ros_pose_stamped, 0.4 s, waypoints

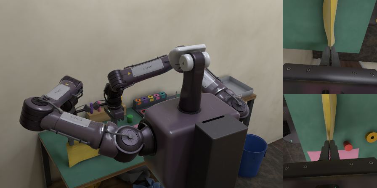R 479 90 124, 0 0 -100, 100 4 0, 3. L 469 300 122, 0 0 -100, -100 -4 0, 2. Base. Camera -713 619 1038, 76 -43 -49, -47 -88 4
right_pose: {position: {x: 0.4786, y: 0.0901, z: 0.1242}, orientation: {x: -0.693, y: -0.721, z: -0.001, w: 0.001}}
right_gripper: {position: 0.0025}
left_pose: {position: {x: 0.4691, y: 0.3001, z: 0.1223}, orientation: {x: -0.722, y: 0.692, z: -0.002, w: 0.001}}
left_gripper: {position: 0.0025}
base: {forward: 0.0000, left: 0.0000, turn_left: 0.000}

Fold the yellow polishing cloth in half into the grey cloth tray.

right_pose: {position: {x: 0.4804, y: 0.0749, z: 0.1661}, orientation: {x: -0.693, y: -0.721, z: 0.000, w: 0.002}}
right_gripper: {position: 0.0003}
left_pose: {position: {x: 0.4705, y: 0.2846, z: 0.1646}, orientation: {x: -0.722, y: 0.692, z: -0.001, w: 0.001}}
left_gripper: {position: 0.0000}
